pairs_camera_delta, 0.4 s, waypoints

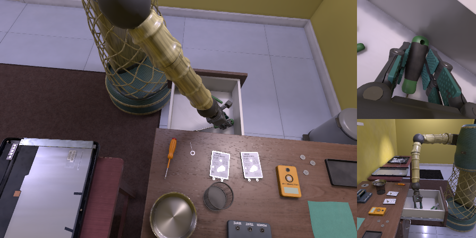R 230 16 997, 49 28 82, 25 86 -44, 32. Camera 916, 4 -46 -89

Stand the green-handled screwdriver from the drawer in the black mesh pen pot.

position x=-10 y=-25 z=-45 rotation rx=+0.2 ry=+1.7 rz=+0.8 grip=-32
